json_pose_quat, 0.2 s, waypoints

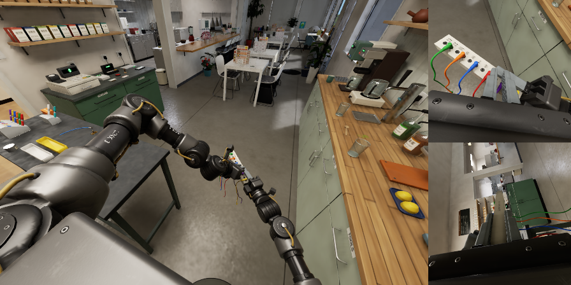R 615 88 116, 72 69 0, 0 0 -100, 19. L 592 105 169, 71 -36 -60, -41 -91 7, 10. Head 24 41. Camera 128 36 725, 69 31 -66, 41 -91 0
{"right": {"position": [0.615, 0.088, 0.116], "rotation": [0.652, -0.649, 0.277, -0.277], "gripper": 0.019}, "left": {"position": [0.592, 0.105, 0.169], "rotation": [0.123, 0.877, -0.172, 0.430], "gripper": 0.010}, "head": [0.420, 0.721]}

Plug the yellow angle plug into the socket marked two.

{"right": {"position": [0.616, 0.084, 0.118], "rotation": [0.655, -0.648, 0.272, -0.276], "gripper": 0.000}, "left": {"position": [0.582, 0.095, 0.170], "rotation": [0.163, 0.840, -0.257, 0.450]}}
